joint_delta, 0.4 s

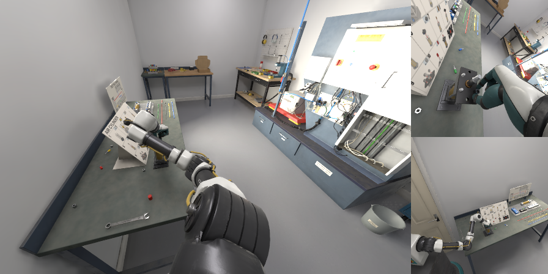R joints 26 49 87 10 -100 66, 434 -626 1037, 0 -3 -100, 17 -98 3, 6, tips 16 32 124, 16 60 126, 7 44 69, -10 42 61, -21 41 56. Torso joints 391. Base. Head -74 35. Camera 22 -91 1510, 21 -79 -58, -96 -27 1

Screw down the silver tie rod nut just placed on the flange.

R500500500500500500494t487505500i511496500m500500499r500500500l500500499 E500500
